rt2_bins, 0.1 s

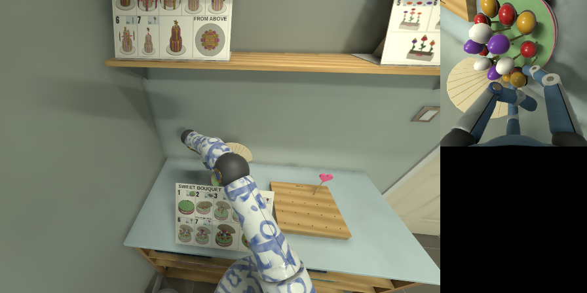R 627 253 999, 27 -44 -86, 21 89 -40, 36, tips 0 28 103, 24 12 151, -20 10 150. Base. Camera 25 162 1628, 76 10 -64, 12 -99 0

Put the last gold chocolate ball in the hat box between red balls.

0 127 128 126 128 128 128 217 128 128 128 128 128 128 128 128 128 128 128 128
